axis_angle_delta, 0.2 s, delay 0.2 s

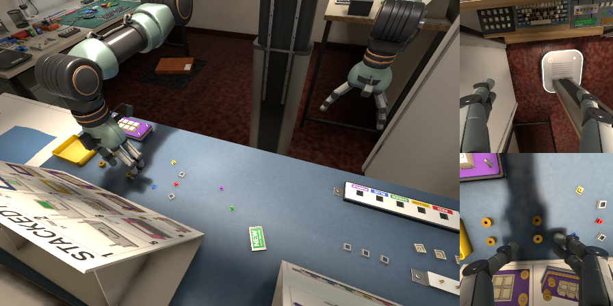R 537 -229 46, 0 0 -100, 5 100 0, 55, tips 0 -37 146, 12 35 147, -12 35 147. L 173 263 62, -1 -1 -100, -13 -99 1, 126, tips 0 75 145, 12 -74 147, -12 -74 147. Base. Camera 757 152 471, -61 -27 -75, -37 93 -3

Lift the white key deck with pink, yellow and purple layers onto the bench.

right position: -2.5 -2.0 2.3; rotation: 0.01 0.00 -1.00 16.2; gripper: 6.9; thumb: 0.0 -0.7 0.0; index: 0.0 0.8 0.0; middle: 0.0 0.8 -0.1
left position: 0.0 0.0 0.0
base: 0.0 0.0 0.0
